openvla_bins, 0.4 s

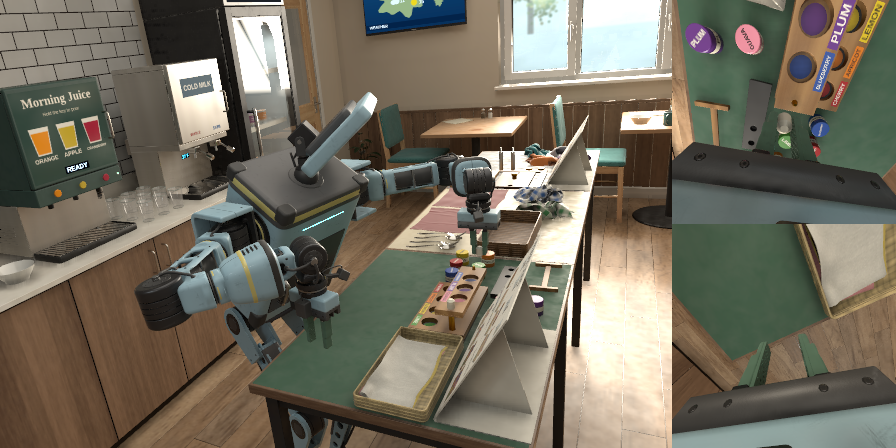R -38 261 1201, 11 94 33, 74 14 -65, 41. L 416 75 1533, 12 94 33, -88 -6 47, 19. Base. Camera 769, -12 -94 -33

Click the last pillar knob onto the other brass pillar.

128 128 128 128 128 128 94 116 132 127 128 128 128 1 128 128 128
